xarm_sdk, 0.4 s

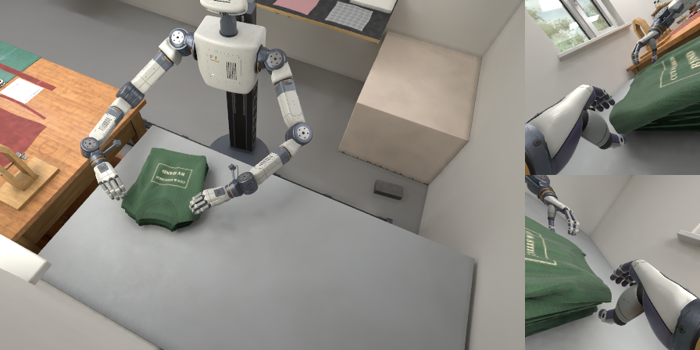R 752 -240 109, 34 46 -82, 48 66 57, 64, tips 15 7 124, 21 86 125, 4 86 125, -12 87 122, -27 89 109. L 712 87 91, 37 -49 -79, -49 62 -62, 63, tips 15 -8 125, 21 -86 125, 4 -86 125, -12 -87 122, -28 -89 109. Base. Camera 1251 461 1299, -53 -12 -84, -27 96 4
right.set_servo_cartesian([752.1, -239.8, 109.5, 145.2, 0.1, 143.7])
right.set_gripper_position(563)
right.move_thumb(14.6, 7.4, 124.0)
right.move_index(20.7, 86.1, 125.3)
right.move_middle(4.0, 86.1, 125.0)
right.move_ring(-12.3, 86.8, 121.5)
right.move_little(-27.4, 89.0, 109.3)
left.set_servo_cartesian([712.1, 87.3, 90.9, -142.0, -0.3, -142.2])
left.set_gripper_position(561)
left.move_thumb(14.7, -7.7, 124.7)
left.move_index(21.2, -85.9, 125.3)
left.move_middle(3.8, -86.2, 125.2)
left.move_ring(-12.3, -86.7, 121.9)
left.move_little(-27.8, -88.6, 109.2)
base.move(0.0, 0.0, 0.0)

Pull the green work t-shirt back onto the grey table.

right.set_servo_cartesian([756.2, -236.3, 100.9, 145.2, 0.1, 143.7])
right.set_gripper_position(567)
right.move_thumb(14.6, 7.1, 124.0)
right.move_index(20.6, 86.3, 125.3)
right.move_middle(4.1, 86.3, 125.1)
right.move_ring(-12.3, 87.0, 121.5)
right.move_little(-27.3, 89.0, 109.3)
left.set_servo_cartesian([715.1, 82.7, 83.1, -142.0, -0.3, -142.2])
left.set_gripper_position(559)
left.move_thumb(14.8, -7.8, 124.7)
left.move_index(21.2, -86.1, 125.2)
left.move_middle(3.8, -86.0, 125.2)
left.move_ring(-12.3, -86.9, 121.9)
left.move_little(-27.7, -88.3, 109.3)
